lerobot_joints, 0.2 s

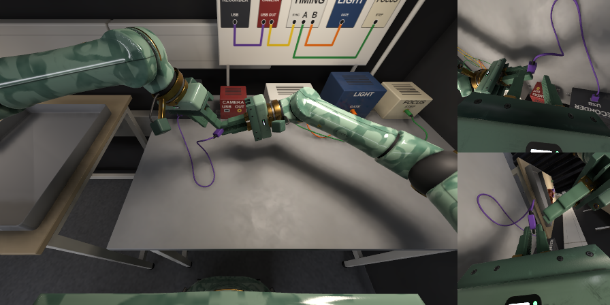R joints 70 34 -70 91 144 -54 46, 506 13 131, -8 95 -29, 16 30 94, 11. L joints 99 39 -85 113 108 -75 71, 494 49 162, 22 -47 -86, 46 82 -34, 36. Torso joints 285. Base. Head 0 52. Camera 163 0 463, 61 0 -79, 0 -100 0
{"right_j1.pos": 70.2, "right_j2.pos": 34.4, "right_j3.pos": -69.6, "right_j4.pos": 91.2, "right_j5.pos": 143.7, "right_j6.pos": -54.4, "right_j7.pos": 46.2, "right_grip.pos": 10, "left_j1.pos": 99.3, "left_j2.pos": 38.8, "left_j3.pos": -84.7, "left_j4.pos": 112.7, "left_j5.pos": 108.1, "left_j6.pos": -75.4, "left_j7.pos": 70.8, "left_grip.pos": 32, "t1.pos": 285.0, "forward.pos": 0.0, "left.pos": 0.0, "turn_left.pos": 0.0, "pan.pos": 0.1, "tilt.pos": 52.1}

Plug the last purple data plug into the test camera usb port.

{"right_j1.pos": 70.2, "right_j2.pos": 34.4, "right_j3.pos": -69.6, "right_j4.pos": 91.2, "right_j5.pos": 143.7, "right_j6.pos": -54.4, "right_j7.pos": 46.2, "right_grip.pos": 0, "left_j1.pos": 99.0, "left_j2.pos": 38.1, "left_j3.pos": -85.0, "left_j4.pos": 112.8, "left_j5.pos": 107.1, "left_j6.pos": -75.1, "left_j7.pos": 71.6, "left_grip.pos": 33, "t1.pos": 285.0, "forward.pos": 0.0, "left.pos": 0.2, "turn_left.pos": 0.0, "pan.pos": 0.1, "tilt.pos": 52.1}
